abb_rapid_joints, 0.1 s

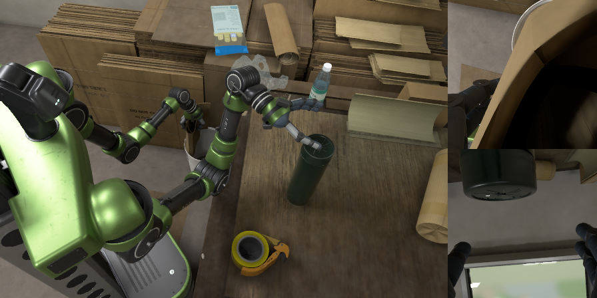R joints -19 52 108 -100 -107 -80, 630 -269 1084, 68 -68 -28, 71 71 0, 123, tips 0 -71 145, 12 70 147, -12 70 147. L joints 18 17 82 26 -79 121, 584 352 477, -8 11 -99, 77 -63 -13, 39, tips 0 30 145, 12 -25 146, -12 -27 146. Torso joints 299. Camera 78 -581 1781, 35 46 -82, 81 -59 2
T_ROB_R: MoveAbsJ [-18.9,51.8,108.3,-99.9,-106.7,-80.1], vmax, fine, tool0;
T_ROB_R: g_MoveTo 123.5;
T_ROB_R: Set_thumb [0.0,-70.7,145.4];
T_ROB_R: Set_index [11.5,69.7,146.7];
T_ROB_R: Set_middle [-11.5,70.1,146.8];
T_ROB_L: MoveAbsJ [17.8,16.8,82.2,26.3,-79.4,121.5], vmax, fine, tool0;
T_ROB_L: g_MoveTo 39.1;
T_ROB_L: Set_thumb [0.0,30.2,145.2];
T_ROB_L: Set_index [11.5,-25.2,146.0];
T_ROB_L: Set_middle [-11.5,-26.7,146.4];
Set_torso [298.6];

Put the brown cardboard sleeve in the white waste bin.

T_ROB_R: Set_thumb [0.0,-70.9,145.7];
T_ROB_R: Set_index [11.5,69.6,146.8];
T_ROB_R: Set_middle [-11.5,70.0,146.8];
T_ROB_L: MoveAbsJ [17.0,16.7,82.5,25.9,-79.2,122.6], vmax, fine, tool0;
T_ROB_L: g_MoveTo 24.1;
T_ROB_L: Set_thumb [0.0,25.7,144.3];
T_ROB_L: Set_index [11.5,-24.9,146.1];
T_ROB_L: Set_middle [-11.5,-24.8,146.2];
